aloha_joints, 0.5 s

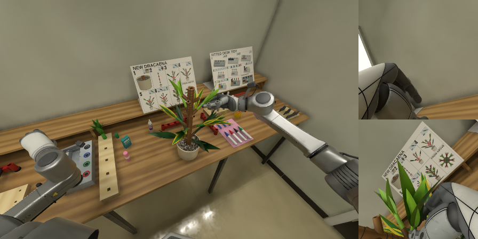R joints 51 40 -48 80 -58 44 -145, 639 20 339, -43 89 -16, 87 37 -33, 1, tips 17 39 134, 17 63 135, 7 49 68, -11 46 60. L joints -29 50 1 130 -38 -89 97, 353 638 261, 34 64 -68, -15 -68 -72, 14, tips 15 -29 134, 17 -72 135, 7 -47 80, -11 -44 71. Torso joints 749. Base. Camera 135 20 712, 71 16 -69, 22 -98 0
[-0.511, 0.869, 0.026, 2.270, -0.668, -1.550, 1.701, 0.14, 0.015, -0.029, 0.134, 0.017, -0.072, 0.135, 0.007, -0.047, 0.080, -0.011, -0.044, 0.071, 0.882, 0.702, -0.831, 1.400, -1.016, 0.765, -2.529, 0.01, 0.017, 0.039, 0.134, 0.017, 0.063, 0.135, 0.007, 0.049, 0.068, -0.011, 0.046, 0.060, 0.749, 0.000, 0.000, 0.000]

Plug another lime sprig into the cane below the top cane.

[-0.511, 0.869, 0.026, 2.270, -0.668, -1.550, 1.701, 0.14, 0.015, -0.029, 0.134, 0.017, -0.072, 0.135, 0.007, -0.047, 0.080, -0.011, -0.043, 0.070, 0.882, 0.702, -0.831, 1.400, -1.016, 0.765, -2.529, 0.13, 0.015, 0.030, 0.135, 0.016, 0.071, 0.136, 0.007, 0.048, 0.073, -0.011, 0.045, 0.066, 0.749, 0.000, 0.000, 0.000]
